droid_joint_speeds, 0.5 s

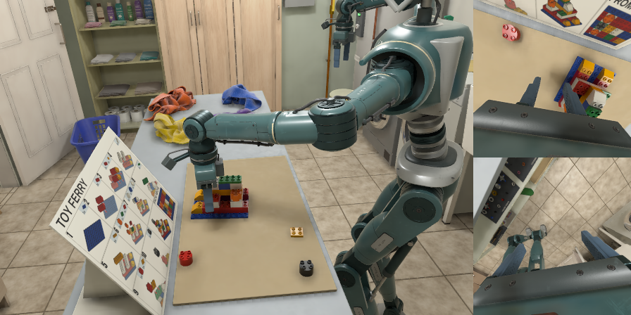R joints -12 118 19 122 -64 80 -142, 346 -333 249, 0 0 -100, 0 -100 0, 110. L joints 84 85 -92 84 -89 82 -143, 391 563 101, 0 -1 -100, 63 -78 1, 45. Torso joints 432. Base. Camera -108 1189 644, 48 -74 -47, -85 -52 -5

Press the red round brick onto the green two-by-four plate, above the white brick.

[0.00, 0.00, 0.00, 0.00, 0.00, 0.00, 0.00, 0.00, -0.21, -0.16, -0.02, -0.85, 0.20, -0.19, -0.44, 0.59, 0.000, 0.000, 0.000, 0.000]
